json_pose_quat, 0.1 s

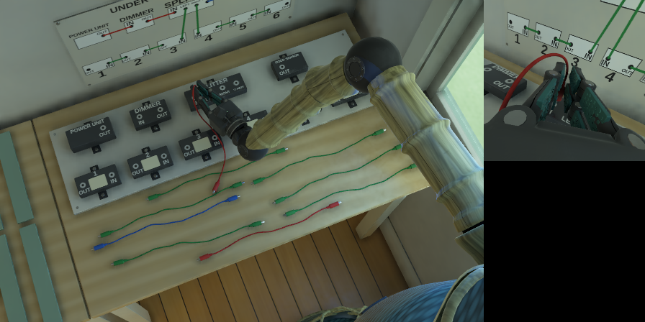R 937 -17 100, 98 17 -7, 17 -99 0, 11. Camera 224 287 1571, 30 -19 -94, -53 -85 0
{"arm": {"position": [0.937, -0.017, 0.100], "rotation": [0.059, -0.729, -0.060, -0.680], "gripper": 0.011}}

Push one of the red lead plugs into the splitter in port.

{"arm": {"position": [0.943, -0.011, 0.094], "rotation": [0.060, -0.729, -0.062, -0.679], "gripper": 0.000}}
